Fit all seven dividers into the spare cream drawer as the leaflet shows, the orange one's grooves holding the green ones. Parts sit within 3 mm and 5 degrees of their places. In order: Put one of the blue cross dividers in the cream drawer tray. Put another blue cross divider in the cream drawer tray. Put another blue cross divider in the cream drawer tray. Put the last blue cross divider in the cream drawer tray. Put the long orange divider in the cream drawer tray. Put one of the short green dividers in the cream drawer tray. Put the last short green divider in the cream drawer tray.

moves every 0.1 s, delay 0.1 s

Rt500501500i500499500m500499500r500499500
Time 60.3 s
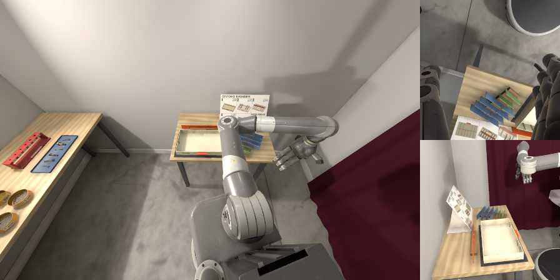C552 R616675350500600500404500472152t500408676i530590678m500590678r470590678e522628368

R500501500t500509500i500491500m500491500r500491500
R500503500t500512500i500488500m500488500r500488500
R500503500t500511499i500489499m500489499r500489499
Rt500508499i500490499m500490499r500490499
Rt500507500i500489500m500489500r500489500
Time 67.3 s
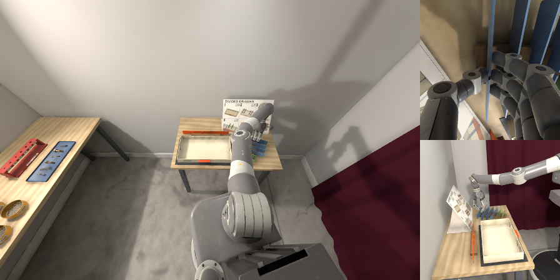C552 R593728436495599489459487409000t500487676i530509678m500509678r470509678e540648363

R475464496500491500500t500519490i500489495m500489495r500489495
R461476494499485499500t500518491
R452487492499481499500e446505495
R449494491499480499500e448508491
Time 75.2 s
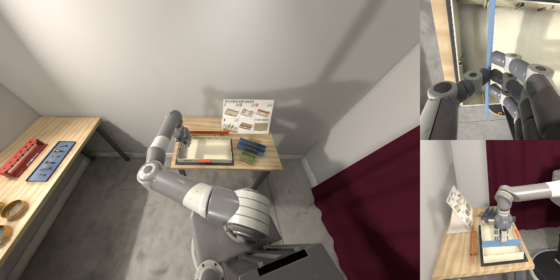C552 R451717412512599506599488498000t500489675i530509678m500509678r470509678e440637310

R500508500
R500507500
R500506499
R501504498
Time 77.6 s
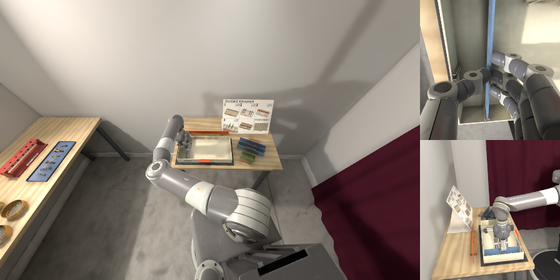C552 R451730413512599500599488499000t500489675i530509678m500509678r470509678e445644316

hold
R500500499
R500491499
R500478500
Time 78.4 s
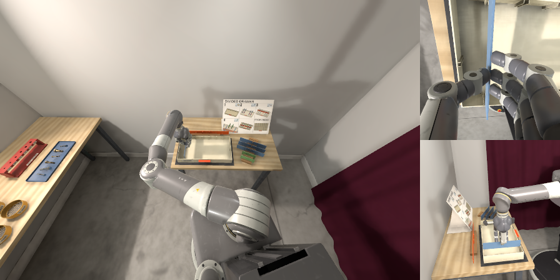C552 R451718412511599503599489498000t500489675i530509678m500509678r470509678e442638313

hold
hold
hold
R500498500
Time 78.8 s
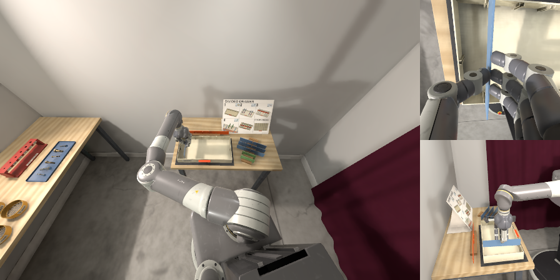C552 R451716412512599505599488498000t500489675i530509678m500509678r470509678e441637309

R500498500500500499500
R500501501
R499504500
R500506500
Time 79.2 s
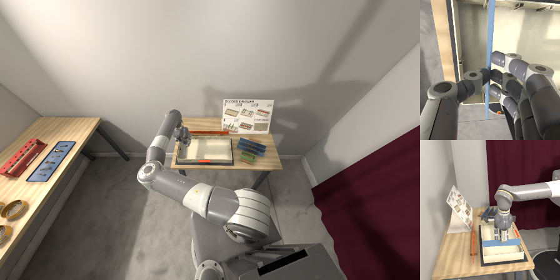C552 R451716412513599505599488498000t500489675i530509678m500509678r470509678e441637310

R500507500
R501507500
R500506499
R500504499
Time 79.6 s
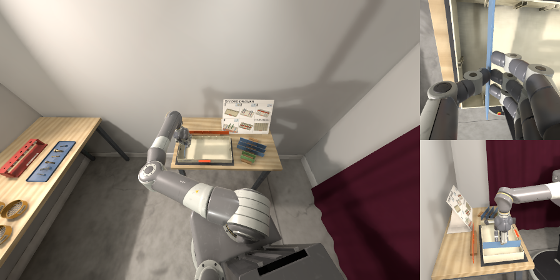C552 R451719412513599505599487498000t500489675i530509678m500509678r470509678e441639310

R500503499
R500503499499500500500
R500503500498500500500
R500503501497500500500
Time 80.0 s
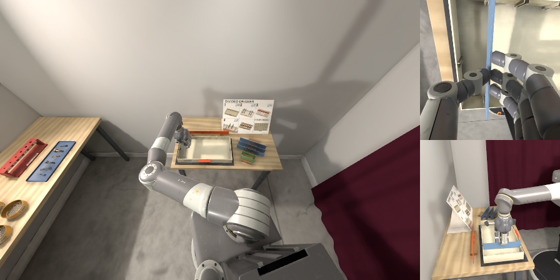C552 R451720412513599504599487498000t500489675i530509678m500509678r470509678e441640310

R500504501
R500505501498500500500
R500505502497500500500
hold
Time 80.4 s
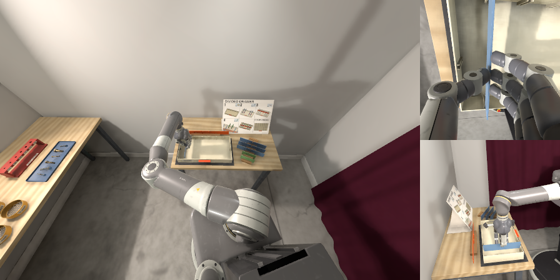C552 R451722412513599501599487499000t500489675i530509678m500509678r470509678e443640314

R500501500
hold
hold
R501505501
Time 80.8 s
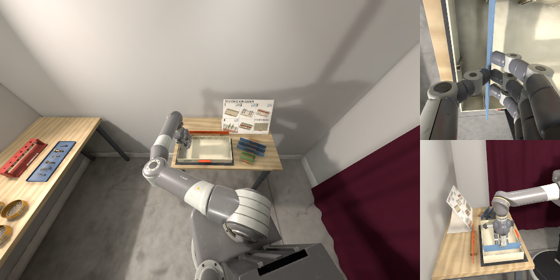C552 R451723413513599500599487499000t500489675i530509678m500509678r470509678e444639315

R501511500e502508501
R500513500e503511501
R500511500
R500509500
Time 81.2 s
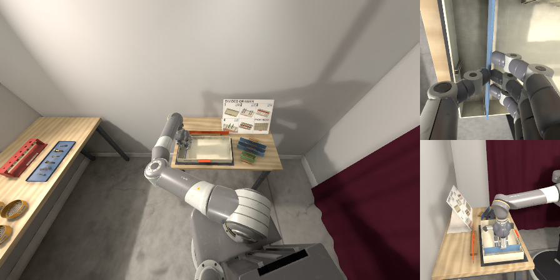C552 R451727413513599499599487499000t500489675i530509678m500509678r470509678e444642315

R500507500
R500505500
R500504500
hold
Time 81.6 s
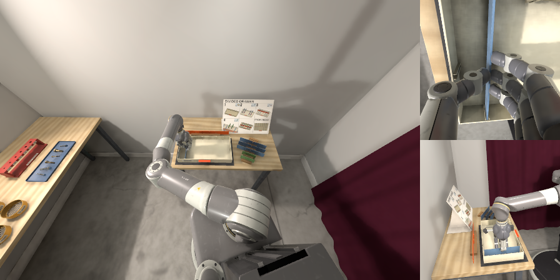C552 R451730413513599500599487499000t500489675i530509678m500509678r470509678e445644316

hold
Rt500509496i500494498m500495498r500494498
R501501500t500499500i500499500m500499500r500499500
R501500500t500498500i500501500m500501500r500501500
R500499500t500497500i500503500m500503500r500503500
R500495500t500497500i500504500m500504500r500504500
R500489499t500495500i500507500m500507500r500507500
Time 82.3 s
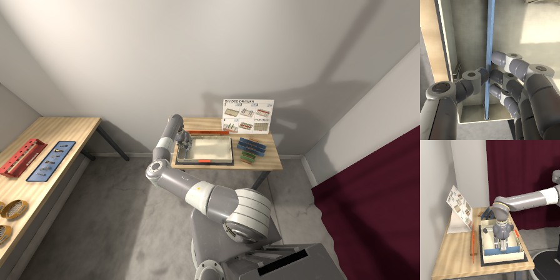C552 R451730413513599500599487499001t500486675i530511679m500510679r470511679e445644316

R500481499i500506499r500505499
R503478500500499500500i500504499
R521481500500494500500m500501500e496489498
R540485500500489500500t500499501e497492498
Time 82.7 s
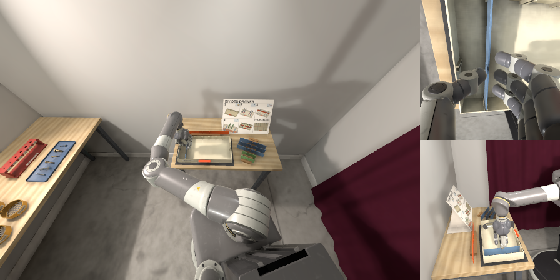C552 R451722413513599500599487499011t500482675i530517678m500517678r470516678e443639315

R550488499500487500500e498491500
R551489499499486500500e500488504
R552492499499485499500e502489508
R553496500500485499500e504491511
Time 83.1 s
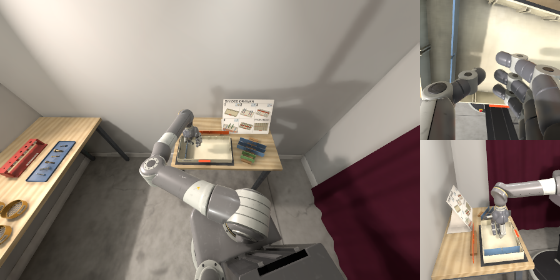C552 R471717412512599502598488518013t500481676i530517678m500517678r470517678e442635315

R553499499500486499500e506494513
R552501499500486499500e508494516
R553501499500486500500e510495518
R552502499500486500500
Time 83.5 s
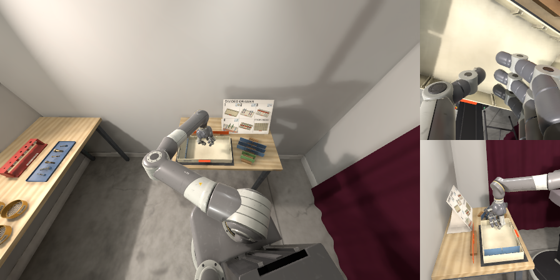C552 R495716412512599505591487540013t500481676i530517678m500517678r470517678e445631321

R553502499500485499500
R552501499500485499500e517493525
R552502499500486500500e519496525
R553502499500486500500e522494527
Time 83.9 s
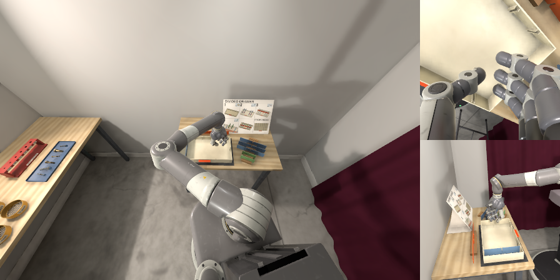C552 R519717412510599507579488560013t500481676i530517678m500517678r470517678e451627331

R553502499500485500500e524493527
R553502499500485499500e527495527
R553501499501486499500e530496527
R551502499501486500500e533495527
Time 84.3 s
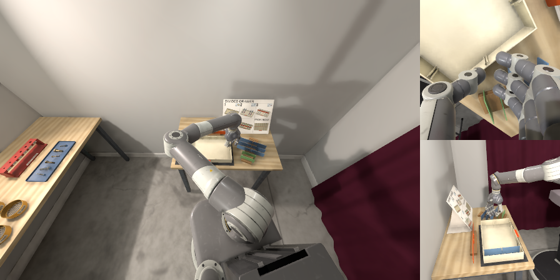C552 R542718411508599509564488576013t500481676i530517678m500517678r470517678e463625344

R549502499500487500500e535495526
R545501499500488500500e533496522
R536500499500490499500
R526500500500493499500
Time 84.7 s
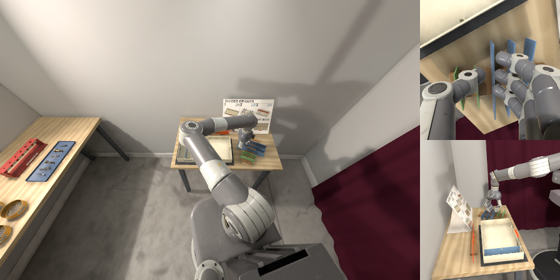C552 R564718411505599511547488587013t500481676i530517678m500517678r470517678e478622355

R514501500500496500500
hold
R500500500
hold
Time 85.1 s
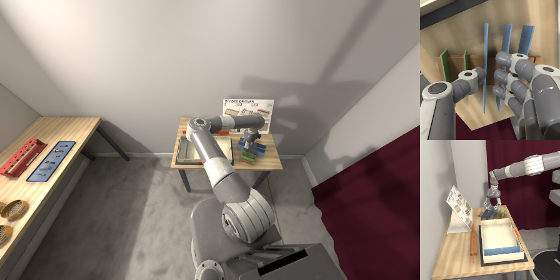C552 R571719411504599511541488591013t500481676i530517678m500517678r470517678e485622359

R501501499
R509506496
R516513492
R517517492e511514504
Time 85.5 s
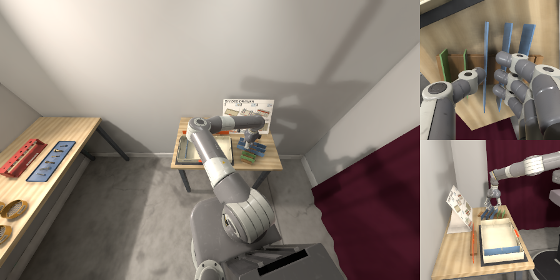C552 R573720410505599512541487590013t500481676i530517678m500517678r470517678e486622359

R515517493500500499500e509514503
R509516496e507512502
R505515498
R502512499
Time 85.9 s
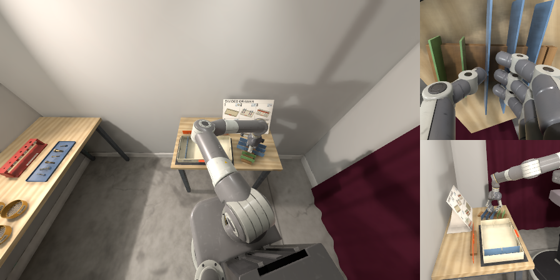C552 R579727407505599511541488590013t500481676i530517678m500517678r470517678e490628361

R500510499
R500505500
R500501500
hold
